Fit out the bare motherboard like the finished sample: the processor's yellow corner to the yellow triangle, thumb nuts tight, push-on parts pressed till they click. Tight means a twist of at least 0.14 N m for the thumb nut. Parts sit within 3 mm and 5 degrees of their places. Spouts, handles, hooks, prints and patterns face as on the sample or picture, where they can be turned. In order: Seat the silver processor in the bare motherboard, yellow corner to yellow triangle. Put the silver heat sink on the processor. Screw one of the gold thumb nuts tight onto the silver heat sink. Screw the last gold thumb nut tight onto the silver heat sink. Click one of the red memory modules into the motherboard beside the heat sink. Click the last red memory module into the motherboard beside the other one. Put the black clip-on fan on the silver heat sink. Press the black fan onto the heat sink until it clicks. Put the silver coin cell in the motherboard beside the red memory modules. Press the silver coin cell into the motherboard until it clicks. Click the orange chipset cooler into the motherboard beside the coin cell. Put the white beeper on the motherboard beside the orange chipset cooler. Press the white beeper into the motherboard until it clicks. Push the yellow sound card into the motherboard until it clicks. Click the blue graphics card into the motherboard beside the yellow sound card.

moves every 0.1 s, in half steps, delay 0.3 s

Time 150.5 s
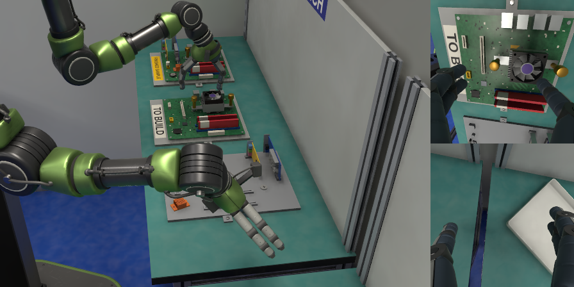C535 R526686439561579496528474407126t500425646i512574647m488574647e413649444 L493700611488599500599512510097t500557645i512444646m488444647e409659565

L539490412498518497500t500487487i500513487m500512488
L540492411498516497500t500488487i500512486m500513486
L540494411500514497500t500488491i500511490m500511490
L542496413500514497500t500489496i500510496m500510495
L542498413499516496500t500491499i500510499m500509499
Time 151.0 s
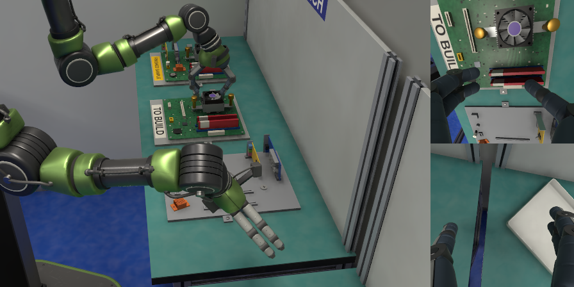C535 R526686439561579496528474407126t500425646i512574647m488574647e413649444 L500697595490600500599510496056t500537636i512464638m488464638e409659564

L540498411498518497500t500494499i500505499m500506499
L539500412498520497500t500494500i500505500m500505500
L540498411498520497500t500498500i500502500
L542498413498520497500t500495498i500504499m500504499
L540498411498520497500t500498500i500502500m500503500
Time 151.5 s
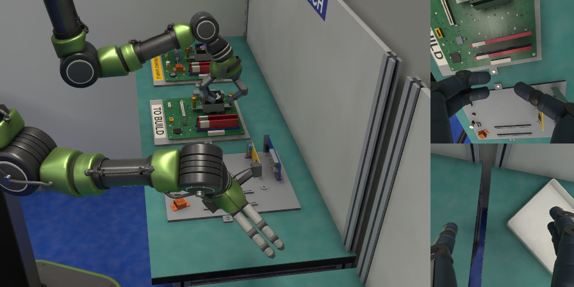C535 R526686439561579496528474407126t500425646i512574647m488574647e413649444 L509697578492600501599508485029t500523630i512477630m488477631e412659563

L539498412498520497500t500495498i500503499m500503499
L540498411499520496500t500500501i500501500m500501500
L540498411499520496500
L542498413498520494500
L539500412498520497500
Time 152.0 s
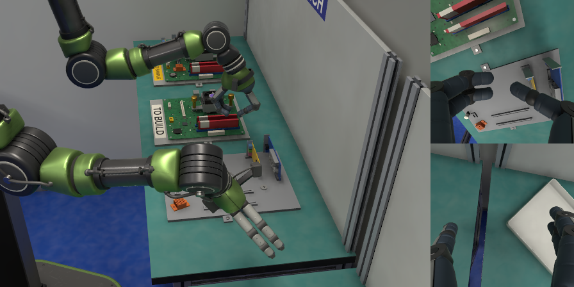C535 R526686439561579496528474407126t500425646i512574647m488574647e413649444 L517697560494600501596506471019t500518629i512481630m488482630e418658561

L540504414498520497500
L540510414498522497500
L540516414496522495500
L538526415496524495500
L535534420498524494500
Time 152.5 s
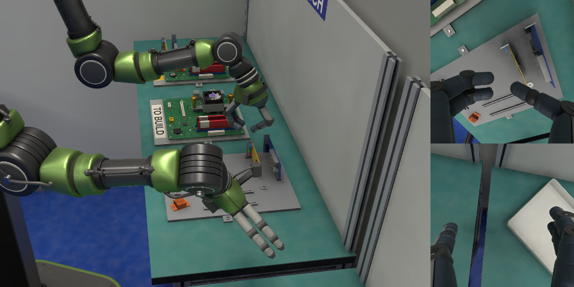C535 R526686439561579496528474407126t500425646i512574647m488574647e413649444 L525697545496600501591504460020t500519630i512481630m488482630e426656558

L533548427499522496500
L530560437499516496500
L524568449
L516572462499504498500
L509568476
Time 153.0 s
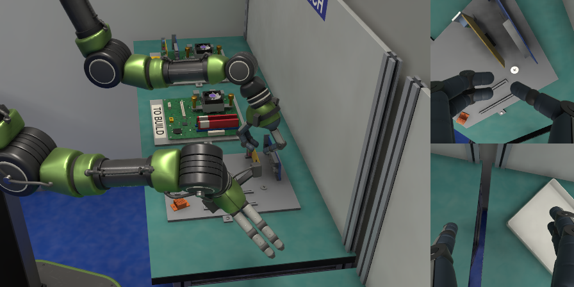C535 R526686439561579496528474407126t500425646i512574647m488574647e413649444 L534704527499600500583501444020t500519630i512481630m488482630e433653553

L503562485
L501548492
L499536496
L499522498
hold
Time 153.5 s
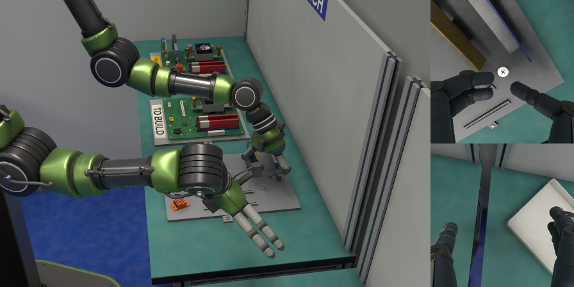C535 R526686439561579496528474407126t500425646i512574647m488574647e413649444 L537717521500600500582500442020t500519630i512481630m488482630e439651550

hold
hold
hold
L497510502
L497522502
L497528502
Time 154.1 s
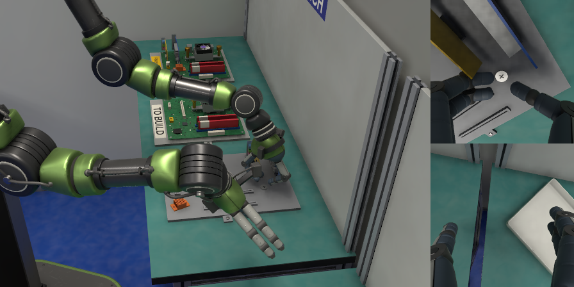C535 R526686439561579496528474407126t500425646i512574647m488574647e413649444 L537722520500600500582500442020t500519630i512481630m488482630e439651550

L498528501
L498520501
hold
hold
hold
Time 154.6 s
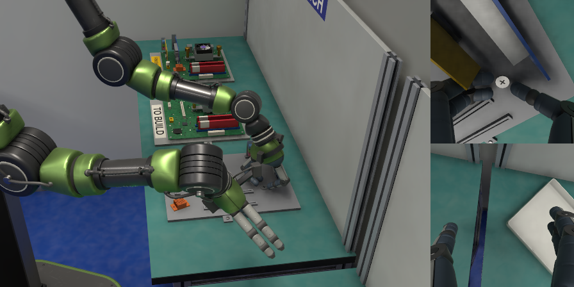C535 R526686439561579496528474407126t500425646i512574647m488574647e413649444 L537727520500600500582500442020t500519630i512481630m488482630e440650550

hold
Lt500495500i500504500m500505500
hold
Lt500495500i500504500
Lt500495500i500504500m500505500
Li500504500m500505500
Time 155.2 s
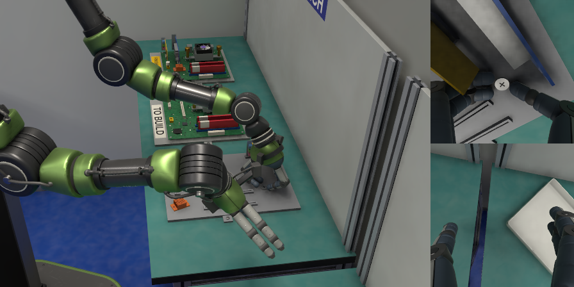C535 R526686439561579496528474407126t500425646i512574647m488574647e413649444 L537727520500600500582500442016t500517629i512483630m488484630e441650550

Lt500500501i500504500m500500501
Lt500499499i500501499m500500499
Lt500498498i500502498m500501498
hold
Lt500498499i500502499
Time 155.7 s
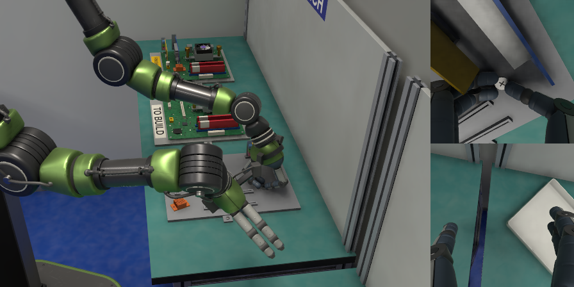C535 R526686439561579496528474407126t500425646i512574647m488574647e413649444 L537727520500600500582500442007t500512629i512487631m488488631e441650550

Lt500498500m500502500
hold
hold
L497490500m500502499
L497480500
L500466500t500497499i500503499m500502499
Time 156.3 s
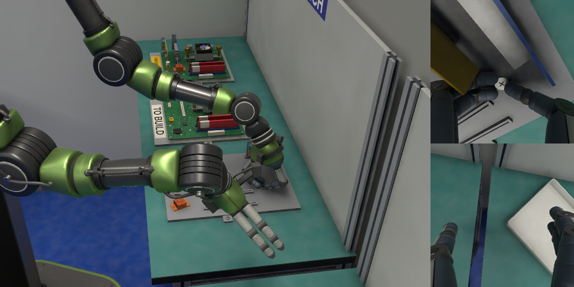C535 R526686439561579496528474407126t500425646i512574647m488574647e413649444 L537727520500600500582500442007t500511629i512487630m488488630e441650550

L498452501
L494432505500504500500i500502499
L485416514500506500500t500498498
L459422539500508500500
L433440567500510500500
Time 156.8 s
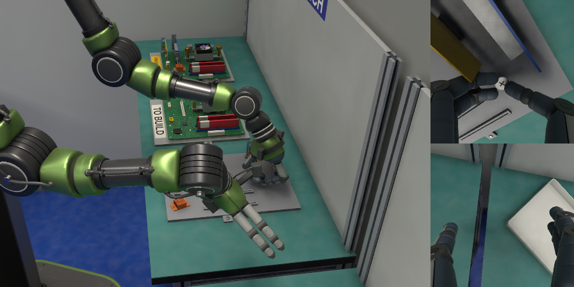C535 R526686439561579496528474407126t500425646i512574647m488574647e413649444 L537722520500600500582500442007t500511629i512487630m488488630e439651550

L408466588500512500500
L398482598500512500500t500497499
L395494603500512500500
L395498603501512502500
L395500603501512502500
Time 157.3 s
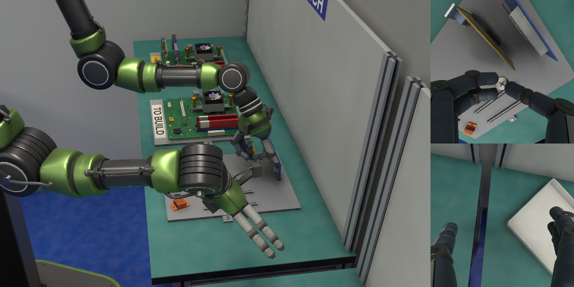C535 R526686439561579497528474407126t500425646i512574647m488574647e413649444 L527710531501600500578499437007t500512629i512487630m488488630e429655554

L394498601501512502500t500497498
L392498603501512502500
L392498603501512502500
L393500604501512502500
L395500603500512500500
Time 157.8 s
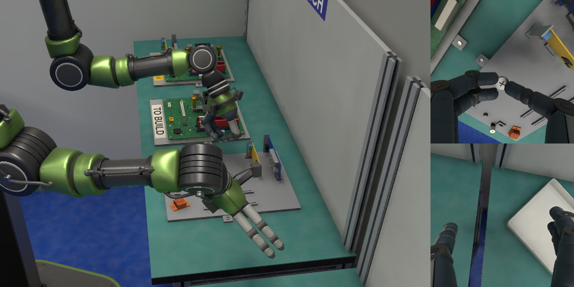C535 R526686439561579497528474407126t500425646i512574647m488574647e413649444 L506710552501600500572500431007t500511629i512487630m488488630e408660560

L396502602500512500500
L398510598501512502500
L415534580501510502500
L437560559
L463568534501504502500
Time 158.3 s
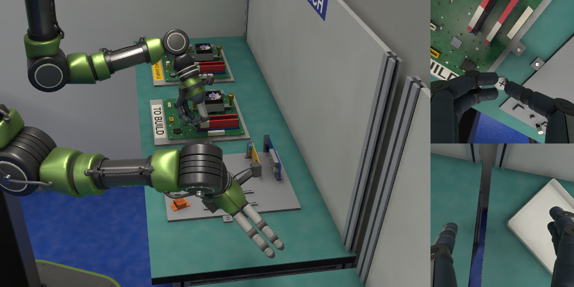C535 R526686439561579497528474407126t500425646i512574647m488574647e413649444 L485710572501600499566499425007t500511629i512487630m488488630e393660557

L482562516
L492540506
hold
hold
hold
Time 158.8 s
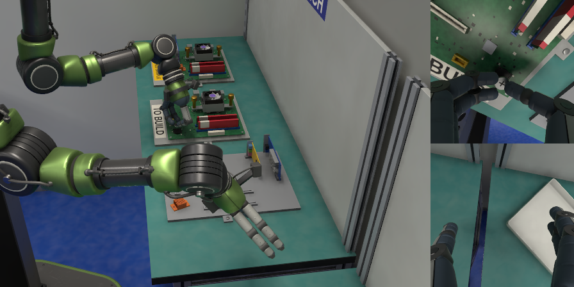C535 R526686439561579496528474407126t500425646i512574647m488574647e413649444 L475721582500600500563500423007t500511629i512487630m488488630e389659554

hold
L499502498500504500500
L499504498500508500500
L499506498500508500500
L497506500500508500500
L497510500
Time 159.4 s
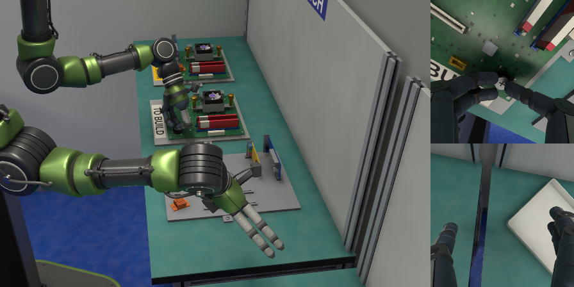C535 R526686439561579496528474407126t500425646i512574647m488574647e413649444 L475722582500600500563500422007t500511629i512487630m488488630e389659554

L497510500
L497508500
hold
hold
Lt500498499i500502500
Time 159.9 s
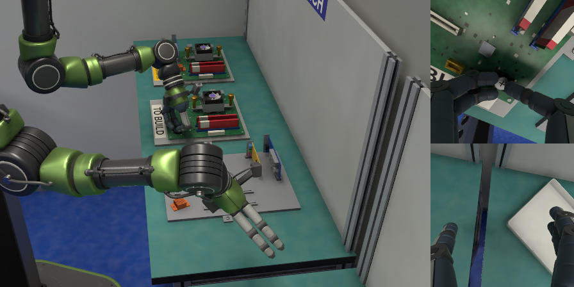C535 R526686439561579496528474407126t500425646i512574647m488574647e413649444 L475724582500600500559500419007t500511629i512487630m488488630e390659554

Lt500499500i500501500m500501500
Lt500501500i500499500m500499500
Lt500502500i500498500m500498500
hold
Lt500502500i500499500m500498500
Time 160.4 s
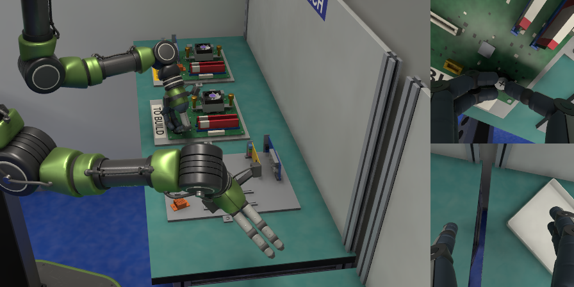C535 R526686439561579496528474407126t500425646i512574647m488574647e413649444 L475724582500600500559500419007t500511629i512487631m488488630e390659554

L497494500t500502501
L497488502t500502501i500501500
L493488508
L489492516t500502500
L489498516
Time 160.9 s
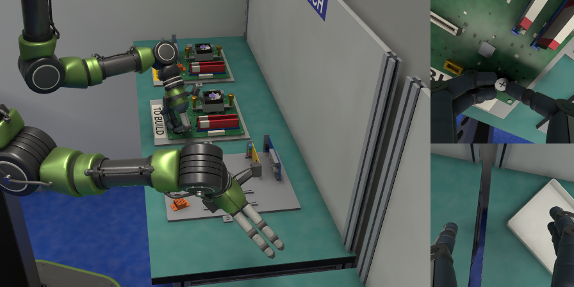C535 R526686439561579496528474407126t500425646i512574647m488574647e413649444 L475725582500600500559500419011t500513628i512485631m488486630e389659554

L490504513t500501500
L492510506
L492514503
L493516500t500500501
L493518500
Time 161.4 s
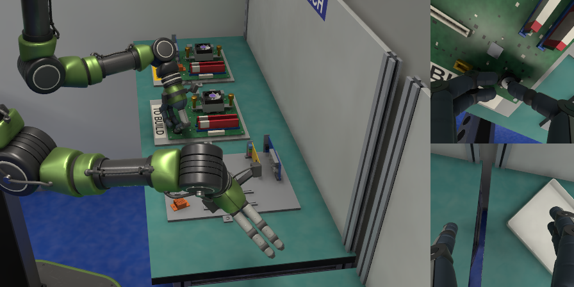C535 R526686439561579496528474407126t500425646i512574647m488574647e413649444 L474723584500600500559500419013t500515629i512486631m488486631e390659554

L493518500t500501502
L493518500
Lt500501503
L491516502t500502504
hold
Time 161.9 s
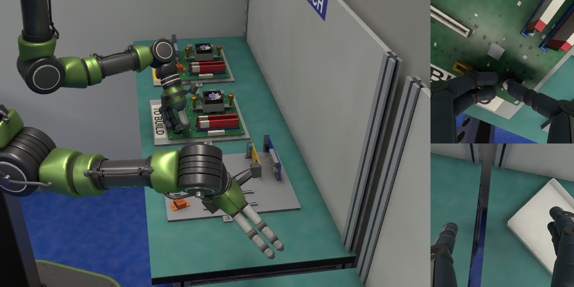C535 R525686439561579497528475407126t500425646i512574647m488574647e413649444 L473724584501600500559500419012t500515628i512486631m488486631e390659554

Lt500502505
hold
Lt500503505
L491516502t500503505
L491504502t500503505
L491492502t500503506
L491474502t500503505
L493458500
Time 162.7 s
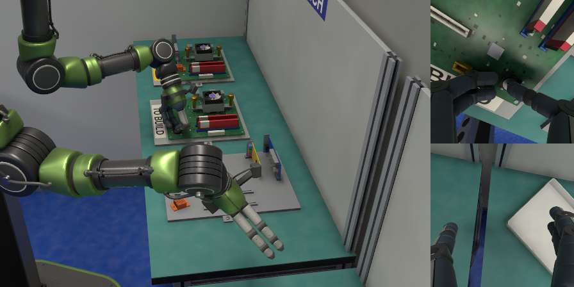C535 R525686439561579497528475407126t500425646i512574647m488574647e413649444 L473724584501600500559499419012t500515628i512486631m488486631e390659554

L496452501t500501500
L497456500t500499497
L499470498t500498496
L499484498
hold
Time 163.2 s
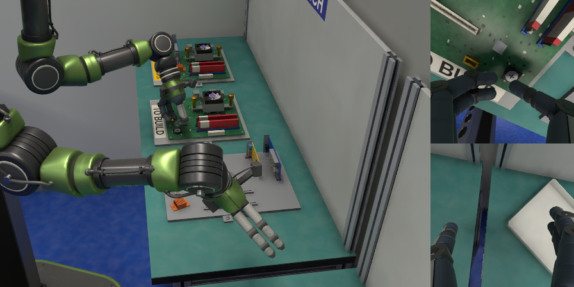C535 R526686440561579496528474408126t500425646i512574647m488574647e413649444 L472719585500600500559500419015t500518633i512486631m488486631e389659553

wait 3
Li500499500
Lt500507507i500493507m500493507
Lt500526516i500475516m500475516
Lt500546517i500460517m500460517
Lt500547509i500453509m500454509
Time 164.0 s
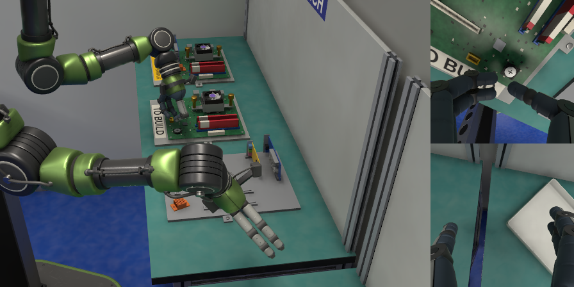C535 R526686439561579496528474407126t500425646i512574647m488574647e413649444 L473716584500600500559500419013t500516630i512485631m488485631e389659553

hold
Lt500518497i500480498m500480498
Li500490498m500489498
hold
L497498500t500497500i500503499m500503499
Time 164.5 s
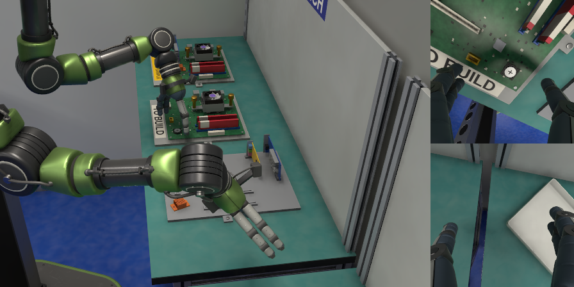C535 R526686439561579496528474407126t500425646i512574647m488574647e413649444 L473716584500600500559500419113t500567647i512436649m488437649e389659553

L497490500t500488500i500511500m500511500
L497480500t500488500i500511500m500511500
L498470491500502497500t500489500i500511500m500511500
L500466480502502496500t500489500i500510500m500511500
L502470460505504496500t500489500i500510500m500511500
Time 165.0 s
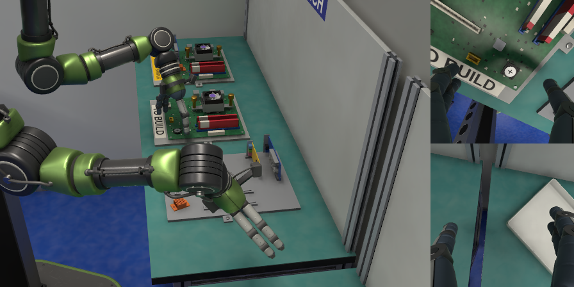C535 R526686439561579496528474407126t500425646i512574647m488574647e413649444 L472715584500600500559500419115t500567646i512435647m488435647e389659553

L505476444505504496500t500489500i500510500m500511500
L505482428505504496500t500489500i500510500m500511500
L506486420505504496500t500489500i500510500m500511500
L508488411505504496500t500489500i500511500m500511500
L508492408t500489500i500511500m500511500
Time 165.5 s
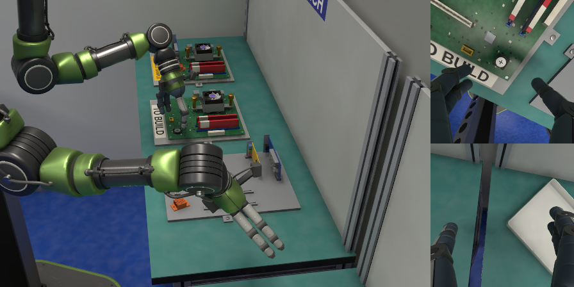C535 R526686439561579496528474407126t500425646i512574647m488574647e413649444 L473710578502600502558501418082t500550646i512450647m488451647e386659552

L507494407502502496500t500488500i500512500m500512500
L507496407502502496500t500488500i500512500m500512500
L507496407502504496500t500494500i500507500m500506500
L510498407502504496500t500495499i500506499m500506499
L508498406502504496500t500496499i500503499m500503499
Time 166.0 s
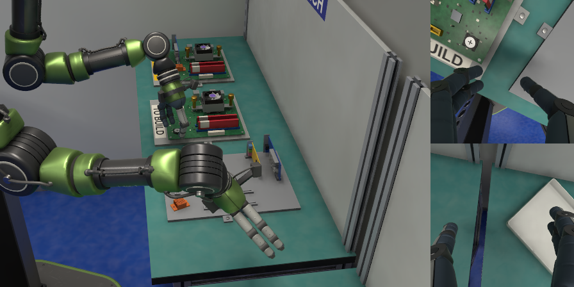C535 R526686439561579496528474407126t500425646i512574647m488574647e413649444 L475708560504600506556503417049t500533646i512466647m488467647e379658555

L508500406502504496500t500493498i500505499m500505499
L507498407502504496500t500499500i500501500m500501500
L508498408502504496500i500501500
L508498408502504496500t500503501
L507500407502504496500
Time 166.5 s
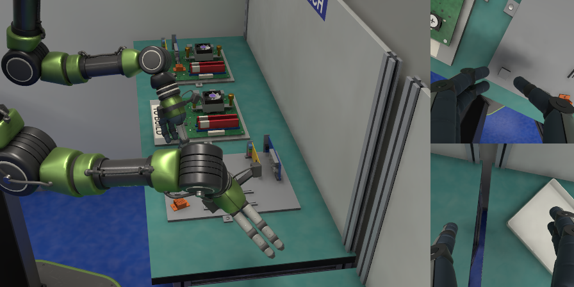C535 R526686439561579496528474407126t500425646i512574647m488574647e413649444 L477708542506599508554504416032t500524645i512474646m488475646e378658561

L508502406502502496500
L508504406502502496500
L508508408503504498500
L508512408505504496500
L507518414505504496500
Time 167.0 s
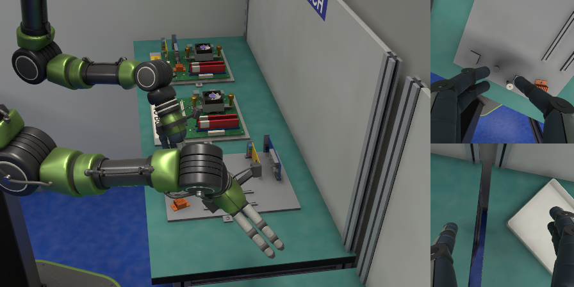C535 R526686439561579496528474407126t500425646i512574647m488574647e413649444 L479708523509599510552504415034t500526645i512474646m488475646e384659565

L506524422504504495500
L504528436502504496500
L502532453
L500530470
L501526484
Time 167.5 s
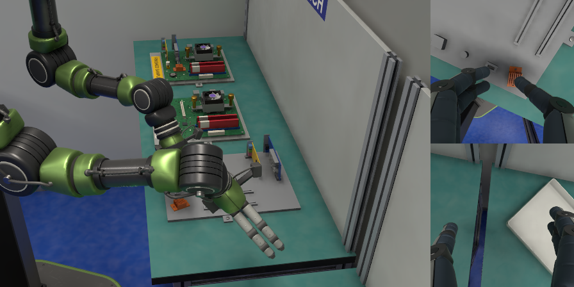C535 R526686439561579496528474407126t500425646i512574647m488574647e413649444 L481711506511598513550506414034t500526646i512474646m488475646e394660563

L500518493
hold
hold
hold
hold
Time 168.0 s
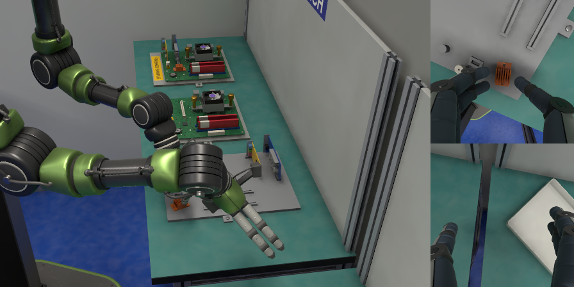C535 R526686439561579496528474407126t500425646i512574647m488574647e413649444 L482717501512598513549506413034t500526646i512474646m488475646e397660561

hold
hold
L500498503
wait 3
L497512500502500499500
L497526500
L496534498
L497534500
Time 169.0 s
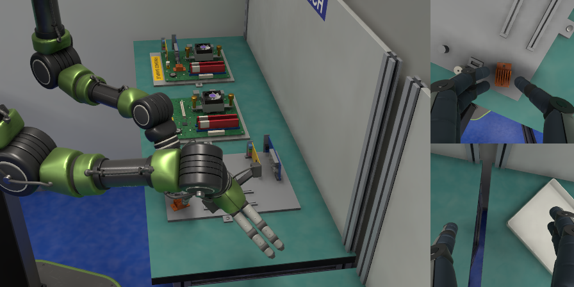C535 R526686439561579497528474407126t500425646i512574647m488574647e413649444 L482717501512598513549506413034t500526646i512474646m488475646e397660561

L497524500
hold
L498504501
hold
hold
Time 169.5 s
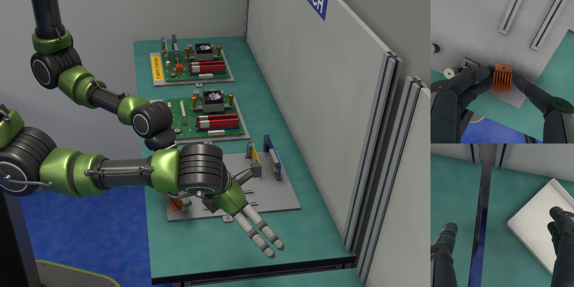C535 R526686439561579497528474407126t500425646i512574647m488574647e413649444 L482723501513598514549506413034t500526645i512474646m488475646e398660561

Lt500496500i500504500m500504500
L497502502500502500500
Lt500495500i500504500m500504500
L497502502t500496500i500504500m500504500
Lt500496500i500504500m500504500
Lt500496500i500504500m500504500
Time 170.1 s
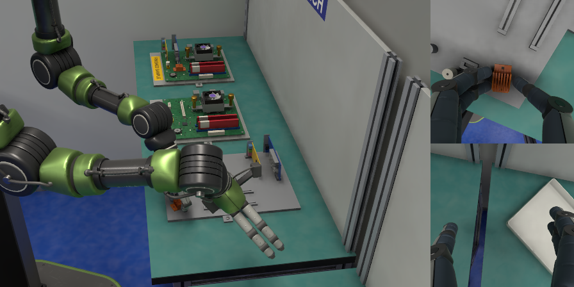C535 R526686439561579497528474407126t500425646i512574647m488574647e413649444 L482723500513598513549505413028t500523645i512478646m488478646e397660561

Lt500501500i500501500m500500501
L497500502t500489496i500508497m500508497
L498484504t500478490i500517494m500517493
L497466510503502500500t500470484i500523490m500524489
L499448531500508500500t500472485
L497444562500514500500t500475488i500522491m500522491
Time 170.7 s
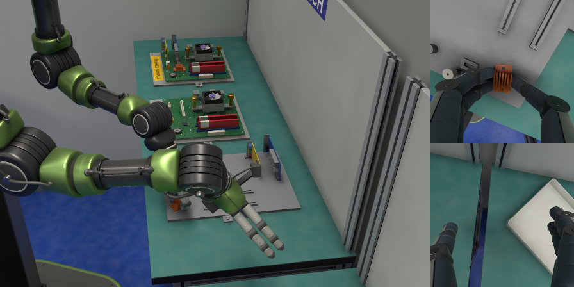C535 R526686439561579497528474407126t500425646i512574647m488574647e413649444 L481723501513598513548506413021t500519645i512481646m488482646e397660561

L496452596500516500500t500481492i500517493m500518493
L495464625500516500500t500482493i500517494m500517494
L496476639500514500500t500479490i500519492m500519492
L496484646502512499500t500475488i500521491m500522491
L496492646502512499500t500473486i500523490m500524489
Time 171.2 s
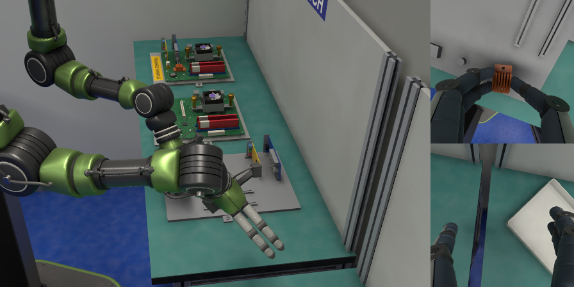C535 R526686439561579497528474407126t500425646i512574647m488574647e413649444 L481714511514598513542506410019t500518644i512481646m488482646e393660563

L494496648502512499500
L494498648502514499500
L494498648502514499500
L496498649502514499500
L496500649503512500500
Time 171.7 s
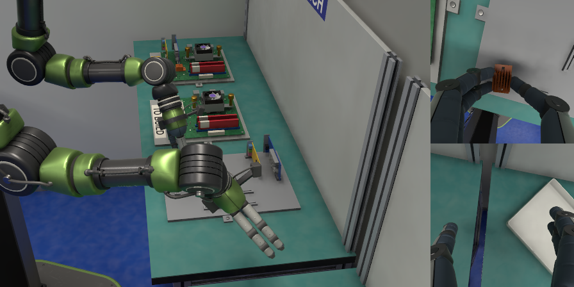C535 R526686439561579497528474407126t500425646i512574647m488574647e413649444 L481712537515598511535505406019t500517644i512482646m488482646e382658563

L497502651501512502500
L496506649501510502500
L495510642501512502500
L496516629503512500500
L496522601503512500500
